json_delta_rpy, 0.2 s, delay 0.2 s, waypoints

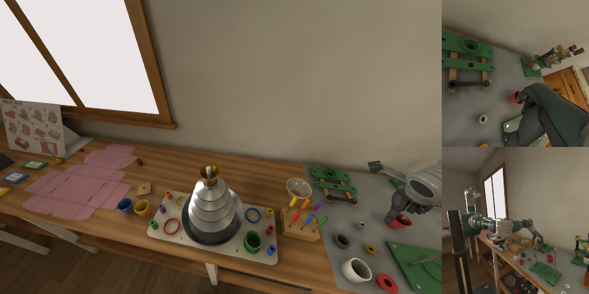R 478 -473 130, -21 -5 -98, 74 -66 -13, 48, tips 15 4 124, 15 89 125, 6 44 74, -10 40 66, -21 39 59. Base. Camera 134 14 607, 73 18 -66, 23 -97 0

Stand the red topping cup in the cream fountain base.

{"arm": {"position": {"x": 34.4, "y": -87.1, "z": -28.5}, "rotation": {"roll": -10.9, "pitch": 1.0, "yaw": -13.6}, "thumb": {"thumb_x": 0.0, "thumb_y": -0.7, "thumb_z": 0.0}, "index": {"index_x": 0.0, "index_y": 0.2, "index_z": 0.0}, "middle": {"middle_x": 0.0, "middle_y": 0.8, "middle_z": -0.7}, "ring": {"ring_x": 0.0, "ring_y": 0.0, "ring_z": 0.1}, "little": {"little_x": -0.5, "little_y": 0.0, "little_z": -0.7}}, "base": {"forward": -0.2, "left": 0.0, "turn_left": 0.0}}
